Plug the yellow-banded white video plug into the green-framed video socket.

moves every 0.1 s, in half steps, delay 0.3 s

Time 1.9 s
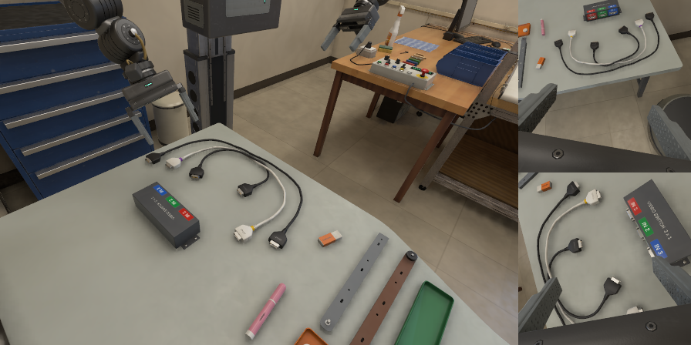C541 R457595390550581468420529447110e372506433 L563558464448568448454528584110e620523557

R539530457510534487500
R540528459510536503500
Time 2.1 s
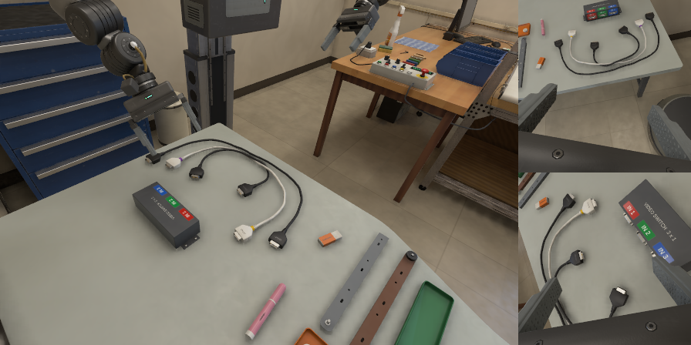C541 R459600385552578466417537458110e372513431 L563558464448568448454528584110e620523557

R543524462511538511500
R544520464511536513492
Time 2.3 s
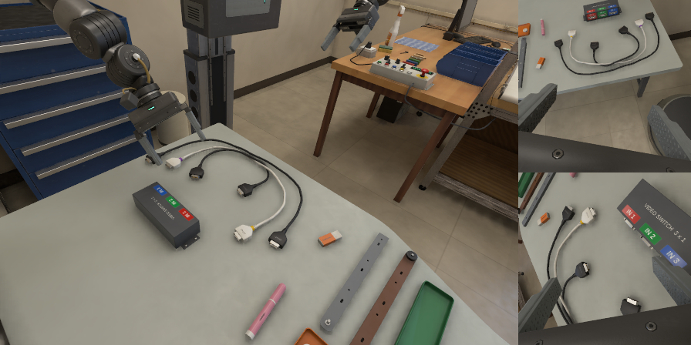C541 R463603381554576463416545469110e373521430 L563558464448568448454528584110e620523557

R546518465512536515500
R549516466512536515484
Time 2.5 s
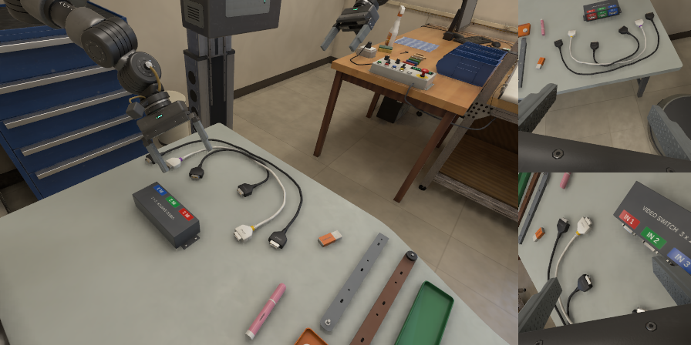C541 R467606377548578460412545483110e376534427 L563558464448568448454528584110e620523557

R550514470512538515500e624536450
R549512470512536515476e622504450
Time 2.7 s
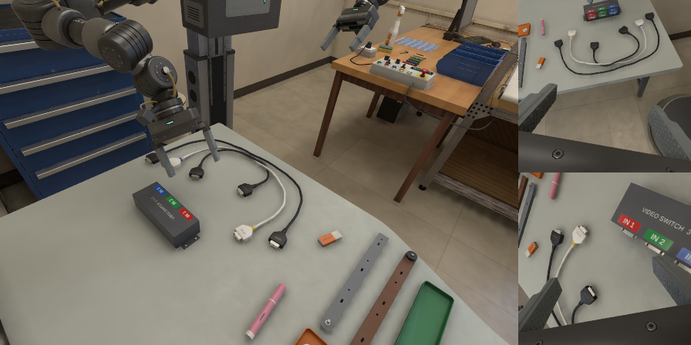C541 R472608373539582458409541496110e384546424 L563558464448568448454528584110e620523557

R548510468512536515500e622486455
R549512470512536515489e621468459
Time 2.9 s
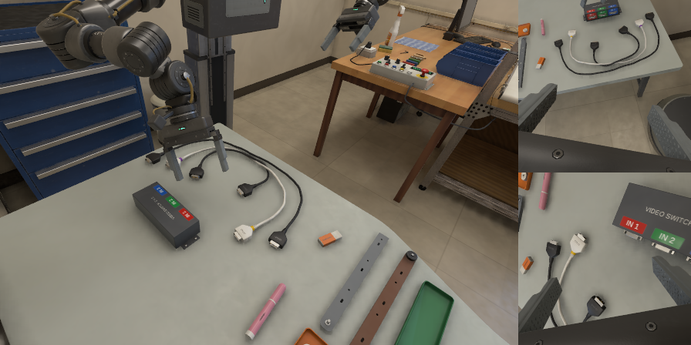C541 R477610370530585457408537510109e396555419 L563558464448568448454528584110e620523557

R547514471512538515500e621452464
R546514469512538515492e622448472
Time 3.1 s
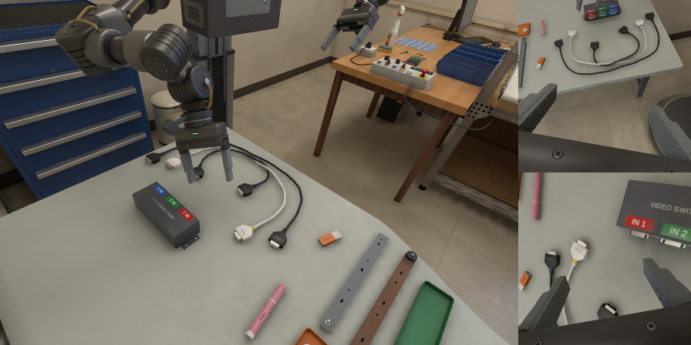C541 R482612367520589458408532523086e408556414 L563558464448568448454528584110e620523557

R544516470510536515500e627456485
R547516471510536515492e639462498
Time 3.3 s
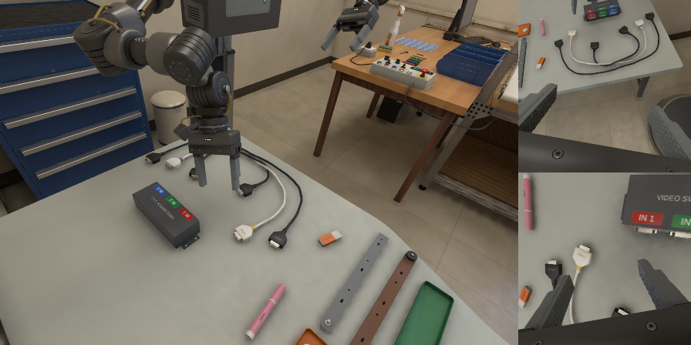C541 R487613364510591461411526537078e420553410 L563558464448568448454528584110e620523557

R540518476511532513500e632470509
R533516479508528510500e616476517
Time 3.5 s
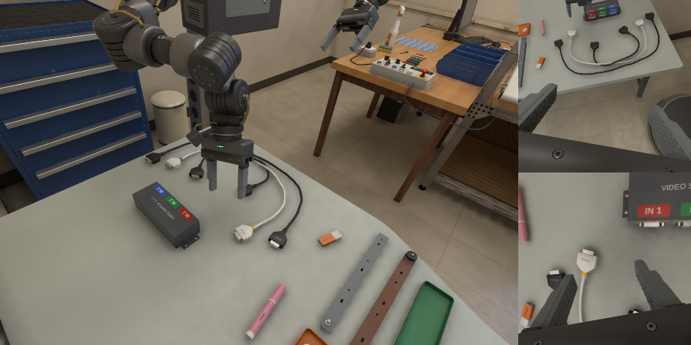C541 R492615360501593464415520549070e433548407 L563558464448568448454528584110e620523557

R526516484507524508500
R529508476501520504500
